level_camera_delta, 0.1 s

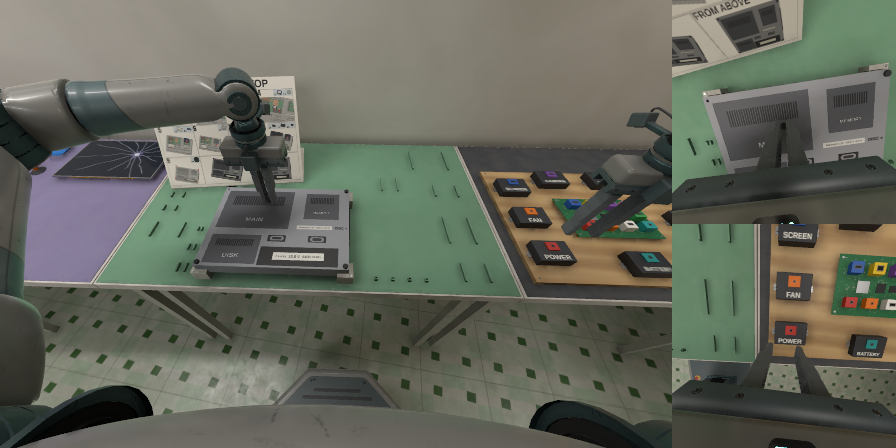R 516 407 309, 0 100 0, 99 0 -12, 40. L -175 457 450, 1 100 -1, 100 -1 -4, 9. Base. Camera 545, 0 78 62, 100 0 0

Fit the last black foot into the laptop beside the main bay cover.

R500500500 L428499536501500501491 B500500500
